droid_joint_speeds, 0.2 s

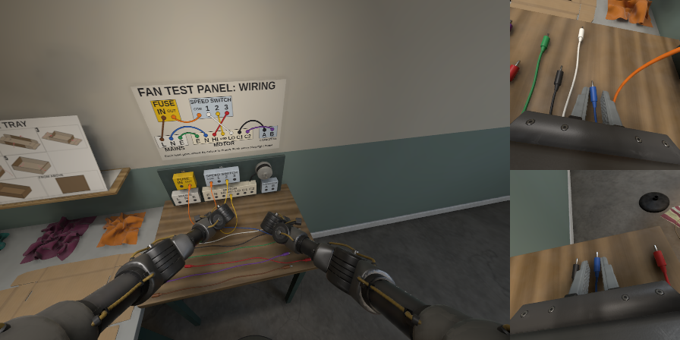R joints 38 4 -66 54 9 -100 -62, 564 -212 874, 15 -69 -71, -98 -21 0, 22. L joints 40 4 -54 41 3 -97 -54, 573 282 866, -5 70 -71, 100 7 0, 23. Torso joints 936. Base. Head 0 40. Camera 136 0 1642, 77 0 -64, 0 -100 0

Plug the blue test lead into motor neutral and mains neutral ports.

[-0.01, -0.05, 0.00, -0.15, -0.01, 0.11, 0.02, 0.80, 0.01, -0.01, 0.00, -0.04, 0.00, 0.02, 0.00, 0.80, 0.000, 0.000, 0.000, 0.00, 0.00, 0.00]
